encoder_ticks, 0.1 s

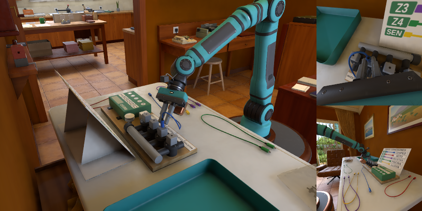R joints -18 6 110 41 28 122, 766 309 125, 50 49 -71, 72 -69 3, 13. Camera 980 999 558, -24 -86 -46, -96 27 -1
1838,2121,3295,2509,2372,3433,13

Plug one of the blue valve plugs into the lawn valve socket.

1838,2129,3302,2517,2365,3421,0
